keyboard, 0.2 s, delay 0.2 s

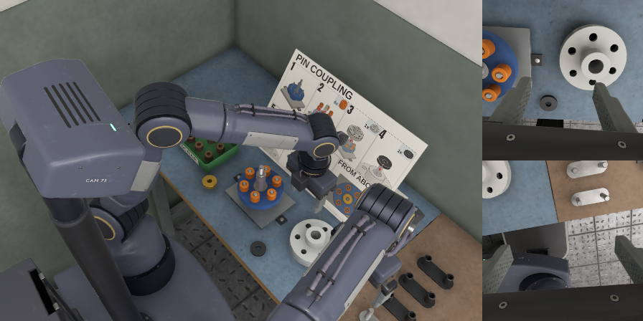R 208 857 373, 0 100 0, 57 0 -82, 110. L 149 975 617, -1 100 0, 61 0 -79, 66. Base. Camera 1133, 0 80 59, 100 0 0

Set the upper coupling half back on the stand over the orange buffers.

L> d6 f24 s12 e3
